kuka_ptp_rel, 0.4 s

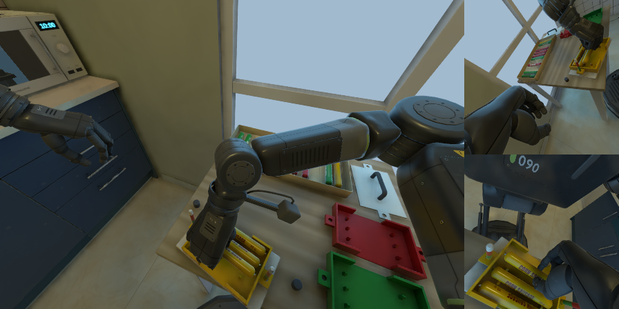R joints 109 22 -96 121 118 -65 -50, 274 8 868, 13 -10 -99, -78 60 -17, 6, tips 15 32 124, 16 61 125, 7 45 63, -10 43 55, -22 42 51. L joints 89 70 -54 102 114 -86 -33, 447 301 992, 0 0 -100, -37 93 0, 17, tips 15 -30 124, 21 -63 125, 5 -63 125, -12 -63 122, -27 -65 109. Torso joints 188. Base. Head -3 35. Camera 159 -3 1274, 72 -5 -70, -6 -100 1

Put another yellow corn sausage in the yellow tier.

R: PTP_REL {A1 -0.37, A2 -0.34, A3 -0.57, A4 -0.05, A5 -0.56, A6 0.05, A7 0.28}
R: GRIP(0.0)
L: GRIP(17.8)
